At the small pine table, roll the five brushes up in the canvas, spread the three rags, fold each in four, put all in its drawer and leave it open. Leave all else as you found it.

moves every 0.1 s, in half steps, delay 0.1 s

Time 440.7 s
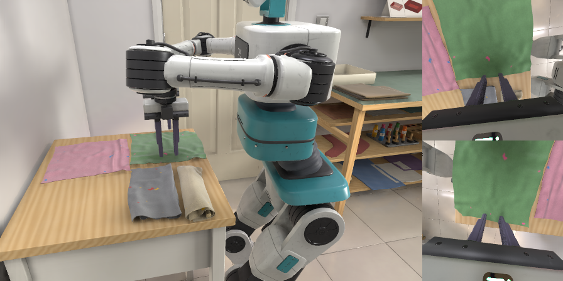C524 R453609521500600500402500478036e492540585 L465609467500600500598500522036e470527393

R499520502 L501520503
R500516500 L500516500
R500512500 L500512500
L500506500
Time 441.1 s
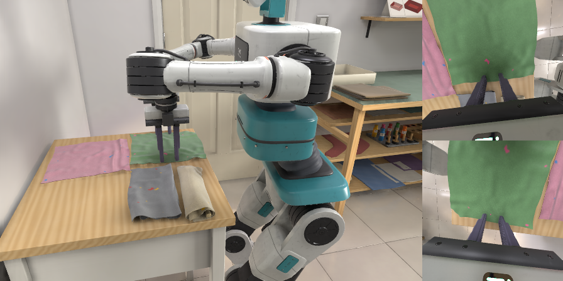C524 R453613522500600500402500478036e493541586 L465613468500600500598500522036e469530394

R500506500 L500506500
R501506498500500500497 L500506500500500500497
L500506500500500500508
hold
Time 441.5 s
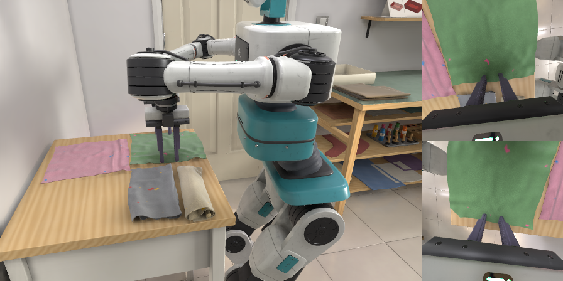C524 R453614522500600501402500478036e493542586 L465614468500600500598500522036e469530394

R500506500498500499500
hold
hold
R500506500500500500495 L500506500500500500495
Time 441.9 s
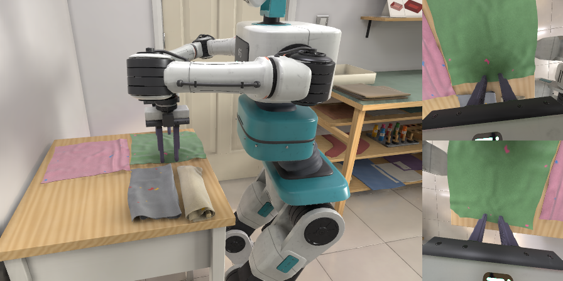C524 R453614522500600500402500478033e493542586 L465614468500600500598500522034e469530394

hold
hold
hold
hold
